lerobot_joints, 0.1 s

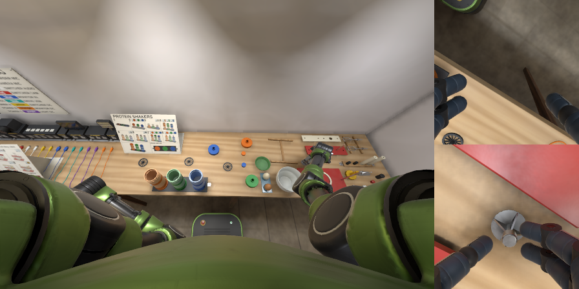R joints 42 28 46 -12 -35 -162, 512 -631 48, 0 0 -100, -60 80 0, 26, tips 0 -22 146, 12 21 146, -12 21 146. L joints 59 -14 125 -33 -89 -126, 191 519 213, 0 0 -100, -48 88 0, 76, tips 0 47 146, 12 -46 147, -12 -46 147. Torso joints 829. Base. Camera 100 -2 968, 50 0 -86, 0 -100 0
{"right_j1.pos": 42.3, "right_j2.pos": 27.5, "right_j3.pos": 46.1, "right_j4.pos": -11.7, "right_j5.pos": -34.7, "right_j6.pos": -162.1, "right_grip.pos": 20, "right_thumb_x.pos": 0.0, "right_thumb_y.pos": -22.1, "right_thumb_z.pos": 145.5, "right_index_x.pos": 11.5, "right_index_y.pos": 20.9, "right_index_z.pos": 146.4, "right_middle_x.pos": -11.5, "right_middle_y.pos": 20.6, "right_middle_z.pos": 146.4, "left_j1.pos": 59.1, "left_j2.pos": -14.2, "left_j3.pos": 125.5, "left_j4.pos": -33.5, "left_j5.pos": -88.6, "left_j6.pos": -126.4, "left_grip.pos": 60, "left_thumb_x.pos": 0.0, "left_thumb_y.pos": 46.7, "left_thumb_z.pos": 145.6, "left_index_x.pos": 11.5, "left_index_y.pos": -46.1, "left_index_z.pos": 147.0, "left_middle_x.pos": -11.5, "left_middle_y.pos": -46.0, "left_middle_z.pos": 146.9, "t1.pos": 828.7, "forward.pos": 0.0, "left.pos": 0.0, "turn_left.pos": 0.0}

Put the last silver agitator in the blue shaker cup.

{"right_j1.pos": 42.4, "right_j2.pos": 28.1, "right_j3.pos": 43.7, "right_j4.pos": -12.4, "right_j5.pos": -32.7, "right_j6.pos": -161.4, "right_grip.pos": 21, "right_thumb_x.pos": 0.0, "right_thumb_y.pos": -22.3, "right_thumb_z.pos": 145.6, "right_index_x.pos": 11.5, "right_index_y.pos": 21.2, "right_index_z.pos": 146.5, "right_middle_x.pos": -11.5, "right_middle_y.pos": 20.9, "right_middle_z.pos": 146.4, "left_j1.pos": 59.1, "left_j2.pos": -14.3, "left_j3.pos": 125.5, "left_j4.pos": -33.5, "left_j5.pos": -88.6, "left_j6.pos": -126.5, "left_grip.pos": 60, "left_thumb_x.pos": 0.0, "left_thumb_y.pos": 46.9, "left_thumb_z.pos": 145.6, "left_index_x.pos": 11.5, "left_index_y.pos": -46.5, "left_index_z.pos": 147.0, "left_middle_x.pos": -11.5, "left_middle_y.pos": -46.5, "left_middle_z.pos": 146.8, "t1.pos": 828.7, "forward.pos": 0.0, "left.pos": 0.0, "turn_left.pos": 0.0}
